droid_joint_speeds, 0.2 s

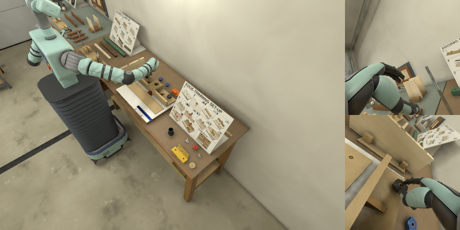R joints 51 52 -57 69 117 -68 -38, 522 -266 77, -5 -13 -99, 31 94 -14, 0, tips 28 65 80, 27 101 97, 5 34 54. L joints -34 22 42 106 112 -16 -43, 254 620 171, 78 14 -61, -46 -54 -71, 60, tips 12 -3 104, 18 -76 105, 4 -76 105. Torso joints 326. Base. Camera -140 -1324 1182, 39 46 -80, 76 -65 0

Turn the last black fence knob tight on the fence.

[-0.04, 0.06, 0.07, -0.10, 0.10, -0.08, -0.15, 1.00, 0.000, 0.000, 0.000, -0.015, -0.003, 0.001, 0.000, 0.000, 0.000, 0.01, -0.01, 0.02, -0.02, 0.02, -0.03, -0.01, 0.25, 0.000, 0.000, 0.000, 0.000, 0.000, 0.000, 0.000, 0.000, 0.000, 0.000, 0.002, 0.001, 0.00]
